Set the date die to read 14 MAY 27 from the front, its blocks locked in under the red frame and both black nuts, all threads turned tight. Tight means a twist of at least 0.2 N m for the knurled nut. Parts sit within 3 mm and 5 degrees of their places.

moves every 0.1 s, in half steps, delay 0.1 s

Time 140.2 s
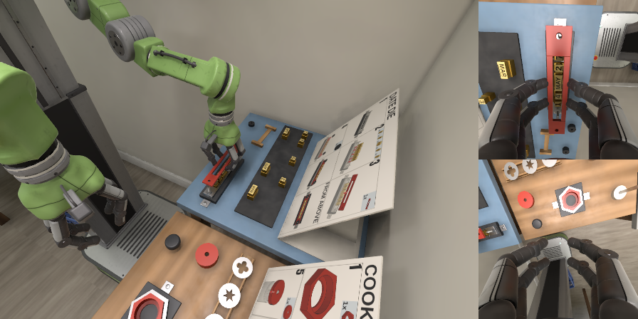C547 R442597297505600501436504423030t518477647i518522646m482522646r482477647e375559333 L491626363500600501410500545026t518520646i518478646m482478646r482520646e430559410

L496500498498500500500
hold
hold
L498504500e504490498
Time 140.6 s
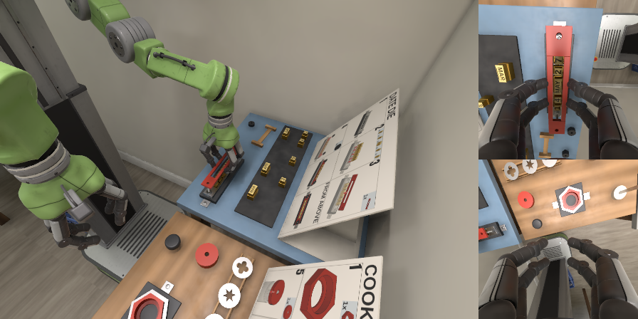C547 R442597297505600501436504423030t518477647i518522646m482522646r482477647e375558333 L491627363500600500410500545026t518520646i518478646m482478646r482520646e430559410

Re500494500 L498510502e504494498
L500510502
L498510502
L498510500
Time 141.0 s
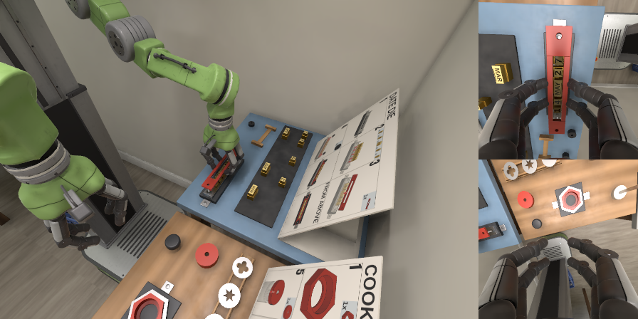C547 R442597297505600501436504423030t518477647i518522646m482522646r482477647e374558333 L491629363500600500410500545026t518520646i518478646m482478646r482520646e430559410

L498510500
L498510500
L498512502
L498512502
